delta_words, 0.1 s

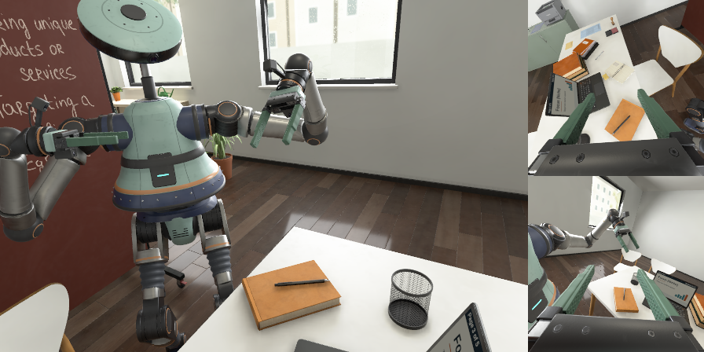R -353 162 695, 98 7 17, 18 -12 -98, 80. L 1 186 663, -37 61 -70, -79 20 59, 80. Camera 1331, -3 38 93, 100 7 0

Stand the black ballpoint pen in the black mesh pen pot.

R right 0 L left 7 down 55 near 25 tipaway 7 cw 3 tipright 5
